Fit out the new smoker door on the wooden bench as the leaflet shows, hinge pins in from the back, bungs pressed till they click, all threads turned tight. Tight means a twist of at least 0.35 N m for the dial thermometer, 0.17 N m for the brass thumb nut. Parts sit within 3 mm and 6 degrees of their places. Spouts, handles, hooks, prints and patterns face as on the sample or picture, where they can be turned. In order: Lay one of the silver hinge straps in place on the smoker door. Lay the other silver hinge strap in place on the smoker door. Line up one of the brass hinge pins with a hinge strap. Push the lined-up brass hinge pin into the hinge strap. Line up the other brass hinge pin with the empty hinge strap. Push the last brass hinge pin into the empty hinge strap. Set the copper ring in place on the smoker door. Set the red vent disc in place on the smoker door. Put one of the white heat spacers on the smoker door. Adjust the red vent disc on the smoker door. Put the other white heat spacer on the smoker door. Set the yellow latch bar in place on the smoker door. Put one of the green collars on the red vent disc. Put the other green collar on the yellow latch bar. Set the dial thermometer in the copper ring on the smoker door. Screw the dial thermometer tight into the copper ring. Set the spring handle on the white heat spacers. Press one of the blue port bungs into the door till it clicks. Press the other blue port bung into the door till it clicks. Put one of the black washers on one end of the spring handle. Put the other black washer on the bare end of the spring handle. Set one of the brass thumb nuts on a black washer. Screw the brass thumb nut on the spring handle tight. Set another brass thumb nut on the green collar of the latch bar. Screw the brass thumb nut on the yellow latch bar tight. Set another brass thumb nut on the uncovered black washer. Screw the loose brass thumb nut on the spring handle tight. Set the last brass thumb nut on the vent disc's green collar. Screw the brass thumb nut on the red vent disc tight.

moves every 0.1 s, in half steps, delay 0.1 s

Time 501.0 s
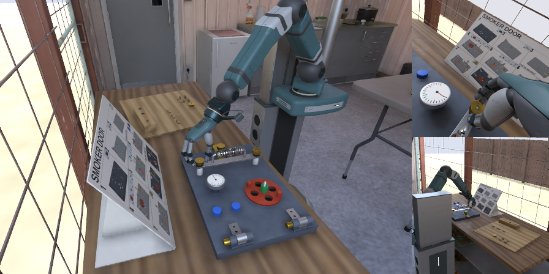C533 R494626411501599485415493448032t515523624i523570626m507570625e570522481

R506500492538442529500
R506500494538442529500
R506500494534446527500t500505500i500495500m500494500
R504500496522466516500
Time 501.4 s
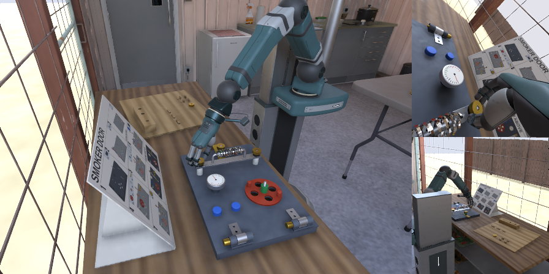C533 R495626411480597509447497415031t515523624i523570626m507570626e571523480

Rt500499500i500495500m500494500
Rt499499500i500494500m500494500
R500500500i500495500m500499500
Ri500494500
